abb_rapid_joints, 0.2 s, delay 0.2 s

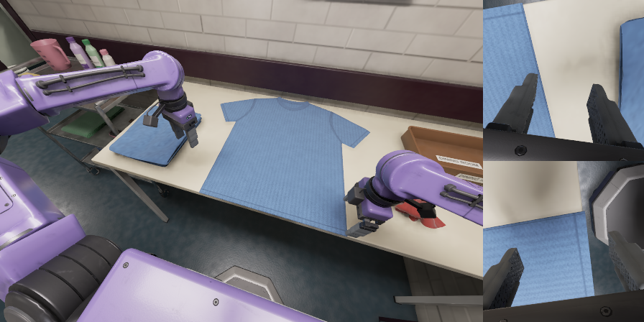R joints 122 65 61 130 -50 -98 1, 390 -221 77, 0 0 -100, -100 0 0, 94. L joints 149 60 39 110 -33 -103 49, 458 312 162, 0 0 -100, 34 94 0, 56. Torso joints 626. Base. Head 17 52. Camera 122 22 555, 59 18 -78, 29 -96 0
T_ROB_R: MoveAbsJ [121.8,64.8,61.1,129.7,-49.6,-98.4,1.0], vmax, fine, tool0;
T_ROB_R: g_MoveTo 94.0;
T_ROB_L: MoveAbsJ [148.9,60.2,39.1,110.1,-33.0,-102.8,48.9], vmax, fine, tool0;
T_ROB_L: g_MoveTo 56.0;
Set_torso [625.5];
Set_base [0.0,0.0,0.0];
Set_head [17.1,51.5];

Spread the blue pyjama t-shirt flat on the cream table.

T_ROB_R: MoveAbsJ [121.7,64.8,61.0,129.7,-49.8,-98.3,0.9], vmax, fine, tool0;
T_ROB_L: MoveAbsJ [144.5,63.1,43.3,116.0,-37.1,-102.0,37.0], vmax, fine, tool0;
Set_base [-0.1,0.0,0.0];
